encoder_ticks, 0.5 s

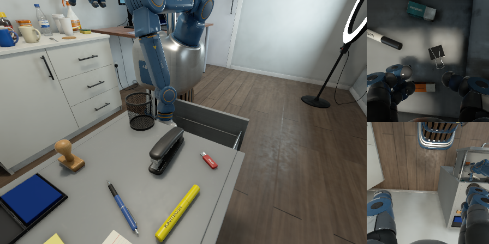R joints -19 17 4 105 -21 68 -58, 411 -91 568, 0 0 -100, 0 100 0, 115, tips 0 -72 116, 15 70 117, -15 70 117. L joints -9 85 -36 100 -26 -18 124, 446 254 70, 24 12 -96, 6 -99 -11, 42, tips 0 33 108, 15 -32 109, -15 -31 109. Torso joints 119. Camera 879 565 569, -72 -38 -58, -48 88 3
1831,2239,2089,3244,1807,2817,1392,115,0,-72,116,15,70,117,-15,70,117,1949,3016,1640,3188,1755,1847,3463,42,0,33,108,15,-32,109,-15,-31,109,119

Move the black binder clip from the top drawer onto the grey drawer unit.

1832,2239,2089,3244,1807,2817,1392,115,0,-72,116,15,70,117,-15,70,117,1956,3018,1650,3159,1752,1872,3463,42,0,33,108,15,-32,109,-15,-31,109,119
